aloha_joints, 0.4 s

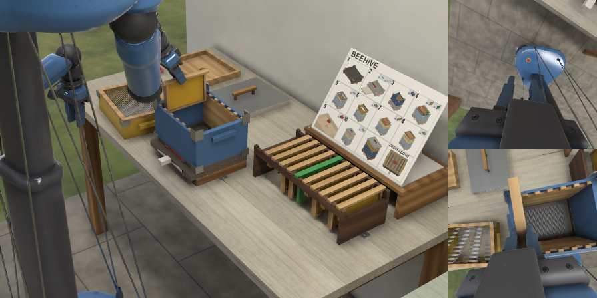R joints -42 31 71 -23 -87 56, 576 117 280, 45 -13 -88, -27 -96 1, 19. L joints 4 -36 139 0 -102 -4, 216 227 237, 0 1 -100, 0 -100 -1, 32. Torso joints 818. Base. Camera -972 -1356 1381, 65 53 -54, 64 -77 1
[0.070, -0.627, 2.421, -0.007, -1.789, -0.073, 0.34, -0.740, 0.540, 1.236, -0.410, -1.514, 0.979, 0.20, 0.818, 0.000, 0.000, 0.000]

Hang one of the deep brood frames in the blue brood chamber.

[0.072, -0.627, 2.421, -0.007, -1.788, -0.074, 0.34, -0.742, 0.538, 1.015, -0.426, -1.303, 1.075, 0.00, 0.818, 0.000, 0.000, 0.000]
